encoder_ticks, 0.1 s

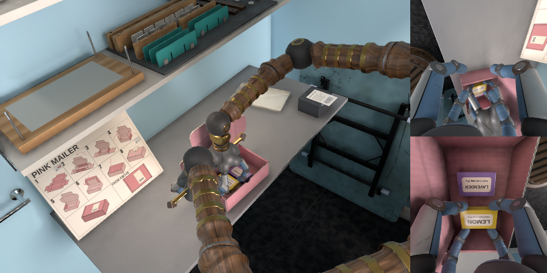R joints 34 79 -99 94 79 -82 -43, 699 -108 953, -1 0 -100, -26 96 1, 74, tips 0 -48 178, 47 -2 178, -1 46 178, -47 1 178. L joints 38 85 -95 101 81 -64 -103, 742 45 1056, 21 -31 -93, 96 25 13, 79, tips 0 50 179, 50 0 179, 0 -49 179, -49 0 179. Torso joints 418. Base. Camera 426 672 1940, 29 -68 -67, -95 -28 -13
2429,2949,923,3116,2946,1114,1553,74,0,-48,178,47,-2,178,-1,46,178,-47,1,178,2484,3015,969,3201,2969,1319,881,79,0,50,179,50,0,179,0,-49,179,-49,0,179,418,0,0,2048

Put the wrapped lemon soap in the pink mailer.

2430,2935,907,3106,2927,1134,1551,59,0,-37,174,32,8,173,10,31,173,-31,-10,172,2484,3015,969,3201,2969,1319,881,79,0,50,179,50,0,179,0,-50,178,-49,0,179,418,0,0,2048
